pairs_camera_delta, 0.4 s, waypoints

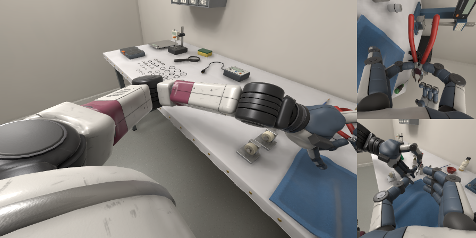R 368 105 207, -6 -53 84, 98 -17 -4, 29, tips 0 -25 145, 23 22 147, 0 22 147, -23 22 147. L 371 44 319, 94 30 15, 32 -65 -69, 16, tips 0 21 130, 23 -84 143, 0 -12 132, -23 -80 145. Camera 385, 0 -75 -66

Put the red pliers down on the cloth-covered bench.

R: position x=+2 y=+8 z=+21 rotation rx=+8.0 ry=+1.0 rz=+7.0 grip=+1 thumb thumb_x=+0 thumb_y=+1 thumb_z=+1 index index_x=+0 index_y=+1 index_z=+0 middle middle_x=+0 middle_y=+1 middle_z=+0 ring ring_x=+0 ring_y=+1 ring_z=+0 | L: position x=+2 y=-1 z=-1 rotation rx=-2.9 ry=-1.3 rz=+0.2 grip=-16 thumb thumb_x=+0 thumb_y=-4 thumb_z=-1 index index_x=+0 index_y=-5 index_z=-4 middle middle_x=+0 middle_y=+11 middle_z=-7 ring ring_x=+0 ring_y=+0 ring_z=+0
